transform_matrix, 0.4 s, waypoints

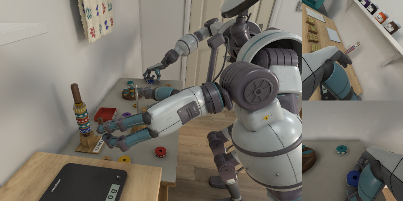R 596 -397 6, 22 41 -89, 88 -48 0, 29, tips 24 24 135, 24 93 136, 8 54 92. L 592 561 379, 81 -51 -30, -47 -86 20, 119, tips 21 14 152, 30 -130 154, 6 -130 154. Camera 516 908 605, 5 -86 -50, -100 -5 -2
right matrix: 0.426 0.877 0.222 0.596 0.776 -0.480 0.408 -0.397 0.465 -0.001 -0.886 0.006; gripper: 0.029; thumb: 0.024 0.024 0.135; index: 0.024 0.093 0.136; middle: 0.008 0.054 0.092
left matrix: 0.354 -0.469 0.809 0.592 0.020 -0.861 -0.508 0.561 0.935 0.197 -0.295 0.379; gripper: 0.119; thumb: 0.021 0.014 0.152; index: 0.030 -0.130 0.154; middle: 0.006 -0.130 0.154

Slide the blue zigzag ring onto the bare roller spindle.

right matrix: 0.420 0.881 0.218 0.597 0.779 -0.473 0.411 -0.373 0.465 -0.003 -0.885 0.040; gripper: 0.011; thumb: 0.025 0.035 0.130; index: 0.026 0.082 0.132; middle: 0.009 0.054 0.085
left matrix: 0.354 -0.469 0.809 0.592 0.021 -0.861 -0.508 0.561 0.935 0.196 -0.295 0.379
